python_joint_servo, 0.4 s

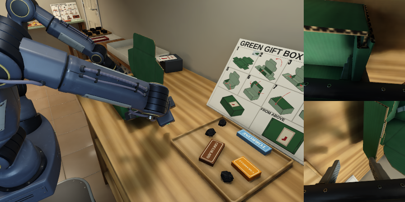R joints 29 24 10 94 34 46 -35, 550 -269 85, 48 58 -66, 0 75 66, 66. L joints -35 37 -25 102 -26 24 34, 552 111 21, 46 0 -89, 1 100 0, 9. Torso joints 379. Base. Camera 251 -764 478, 39 76 -52, 87 -49 -6
right.servo_j([0.500, 0.414, 0.171, 1.647, 0.594, 0.797, -0.618])
right.gripper.move(0.066)
left.servo_j([-0.611, 0.640, -0.437, 1.782, -0.461, 0.422, 0.599])
left.gripper.move(0.009)
torso.move(0.379)
base.move(0.000, 0.000, 0.000)

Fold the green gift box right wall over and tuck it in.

right.servo_j([0.458, 0.437, 0.239, 1.745, 0.699, 0.678, -0.632])
left.servo_j([-0.623, 0.650, -0.454, 1.793, -0.471, 0.391, 0.616])
left.gripper.move(0.008)
